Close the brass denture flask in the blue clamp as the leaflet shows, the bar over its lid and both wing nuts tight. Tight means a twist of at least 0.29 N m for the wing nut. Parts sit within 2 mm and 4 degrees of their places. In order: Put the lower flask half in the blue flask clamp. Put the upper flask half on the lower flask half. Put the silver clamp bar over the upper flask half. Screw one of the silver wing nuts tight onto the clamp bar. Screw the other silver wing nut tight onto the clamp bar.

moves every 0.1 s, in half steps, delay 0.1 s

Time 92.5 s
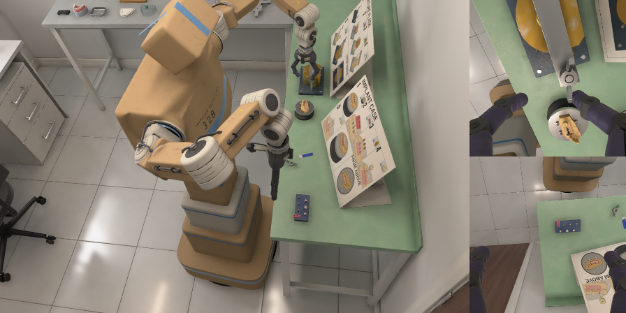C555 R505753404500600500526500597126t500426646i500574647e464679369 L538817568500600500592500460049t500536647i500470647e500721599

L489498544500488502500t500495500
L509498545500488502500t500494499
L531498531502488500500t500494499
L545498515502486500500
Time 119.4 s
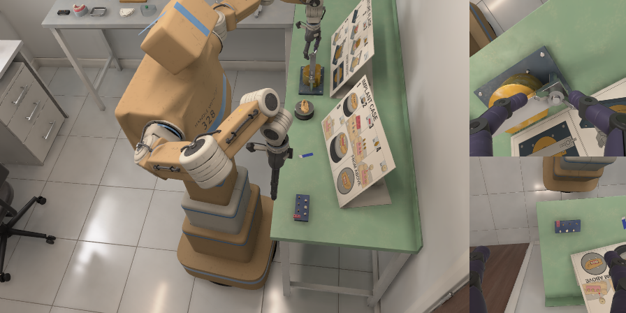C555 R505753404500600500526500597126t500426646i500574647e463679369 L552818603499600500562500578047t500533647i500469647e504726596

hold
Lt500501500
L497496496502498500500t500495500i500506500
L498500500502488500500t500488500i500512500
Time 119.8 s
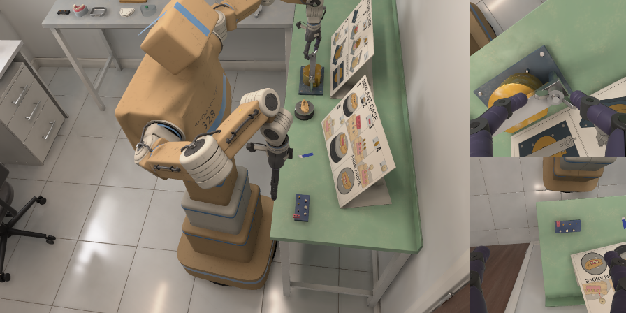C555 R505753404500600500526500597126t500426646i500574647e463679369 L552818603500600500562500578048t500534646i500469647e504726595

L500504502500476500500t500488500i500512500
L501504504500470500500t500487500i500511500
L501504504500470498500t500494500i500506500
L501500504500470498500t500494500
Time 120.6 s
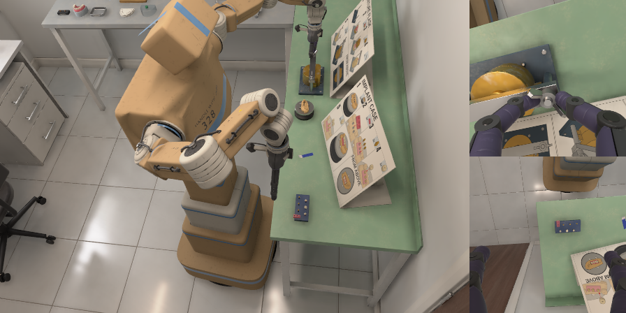C555 R505753404500600500526500597126t500426646i500574647e463679369 L554820605500600500534500594014t500515645i500485646e505728593

L498494498500578500500t500499499i500506498
L496496499500598500500t500498499i500508497
L496496499502600500500t500496498i500510496
L496496499500602498500t500497499i500508497
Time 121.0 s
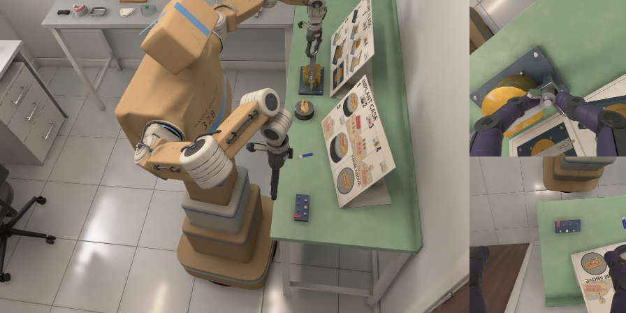C555 R505753404500600500526500597126t500426646i500574647e463678369 L554820605499600500578501563016t500517645i500485646e506727593

L496496499500602498500
L496494499500602500500t500496499i500508497
L496494499500602500500
L498496498500604500500t500495498
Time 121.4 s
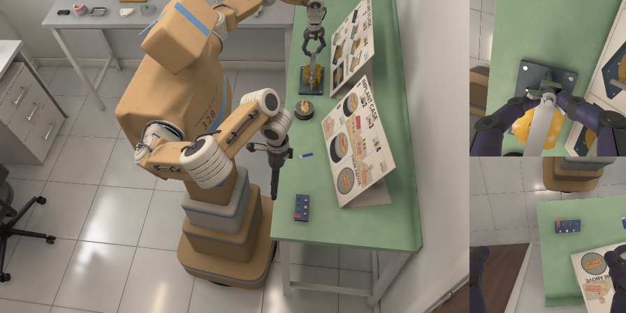C555 R505753404500600500526500597126t500426646i500574647e463678369 L554820605500600500600500495016t500518646i500485646e506725593

L498496498500598500500t500493497i500510496
L496496499500580500500t500492497i500513495
L496496499500558500500t500490496i500516493e503504495
L496496499500534500500t500487495i500520491
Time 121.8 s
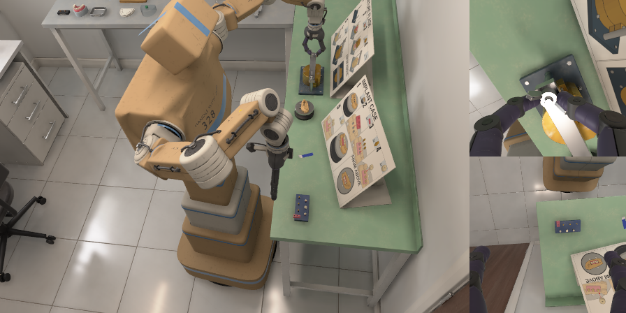C555 R505753404500600500526500597126t500426646i500574647e463679369 L554820605500600500578500438017t500518645i500485646e506724593

Lt500485493i500523489
Lt500483493i500524488
Lt500482493i500525488
Lt500487495i500519492
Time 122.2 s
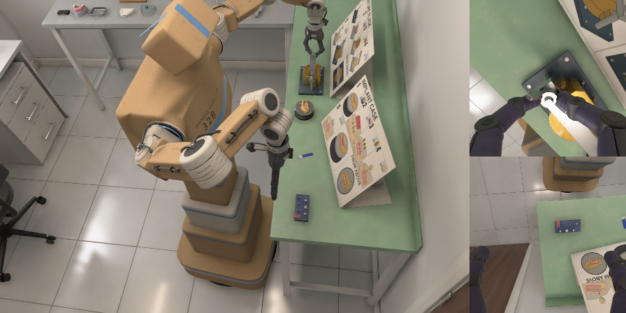C555 R505753404500600500526500597126t500426646i500574647e463679370 L554820605499600500573500432016t500518645i500485646e506724593

Lt500496499i500507498
Lt500501500i500499500
Lt500503500i500497500
Lt500505500i500495500
Lt500516500i500482500
Lt500519500i500478500
Lt500518500i500479500
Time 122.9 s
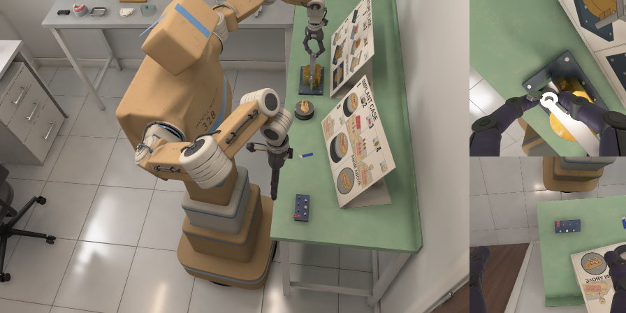C555 R505753404500600500526500597126t500426646i500574647e463679370 L554820605499600500572500431036t500528646i500476646e506724593

Lt500504500i500493500
Lt500497501i500501501
Li500505501
hold
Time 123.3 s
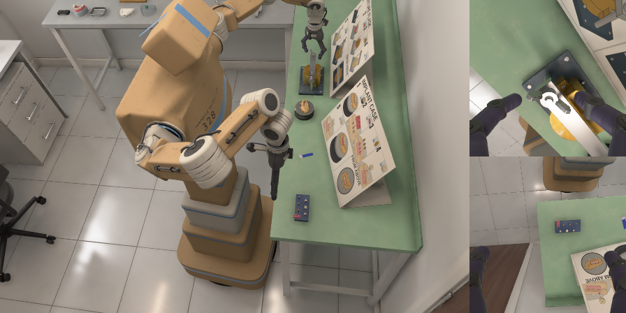C555 R505753404500600500526500597126t500426646i500574647e463679370 L554820605499600500572500430055t500536646i500464646e506724593

Li500502500
Lt500499500
hold
L495492497502488498500
L495486497502476498500
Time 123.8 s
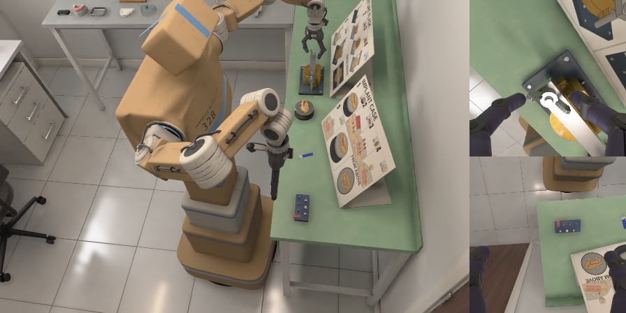C555 R505753404500600500526500597126t500426646i500574647e463679370 L554820605499600500572500431050t500534646i500467647e506724594

L496466499500472500500
L495446497500474500500
L496426488500484500500
L492416477
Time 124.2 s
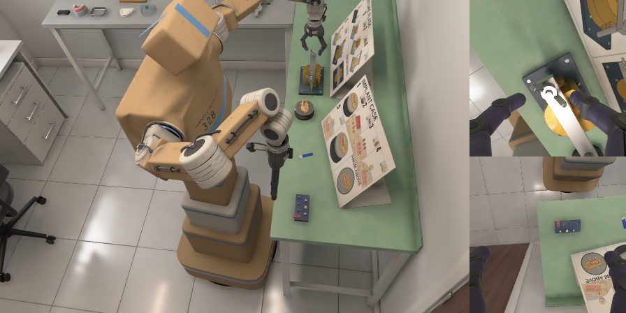C555 R505753404500600500526500597126t500426646i500574647e463679370 L554812605500600500584500446050t500534646i500467647e503720596

L489424459
L487436445
L487456447
L490472461
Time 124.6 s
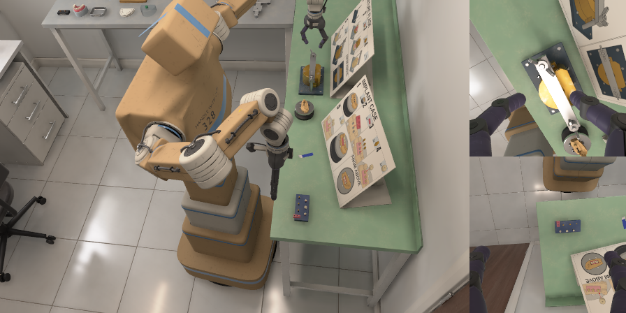C555 R504753404500600500526500597126t500426646i500574647e463679370 L552798597501600500584500446050t500534646i500467647e500715598

L492486477
L496492490
hold
hold
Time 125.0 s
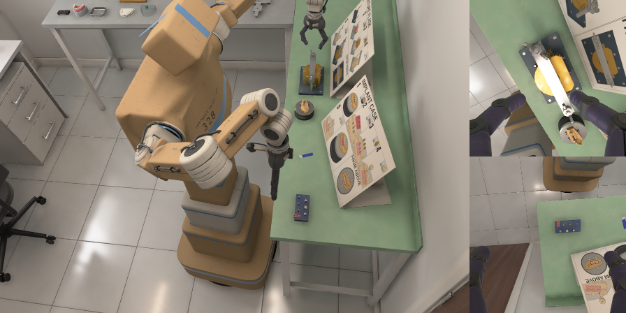C555 R505753404500600500526500597126t500426646i500574647e463679370 L552795593500600500584500446050t500534646i500467647e500715598

hold
hold
hold
hold
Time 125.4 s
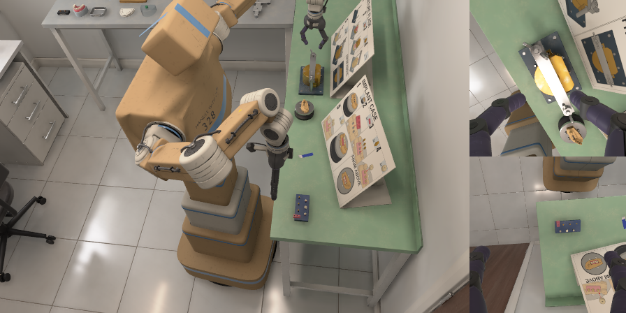C555 R505753404500600500526500597126t500426646i500574647e463679370 L552795593500600500584500446050t500534646i500467647e501715598

hold
hold
hold
hold
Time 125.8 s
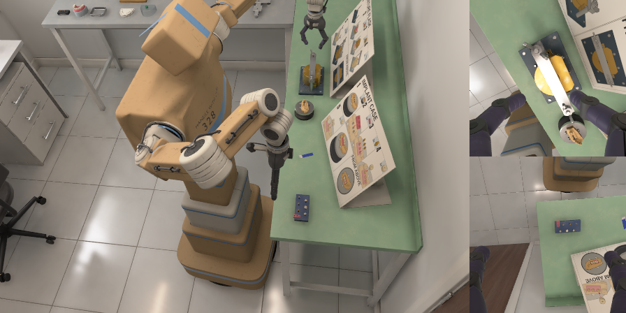C555 R505753404500600500526500597126t500426646i500574647e463679370 L552796593500600500584500446050t500534646i500467647e501715598

done
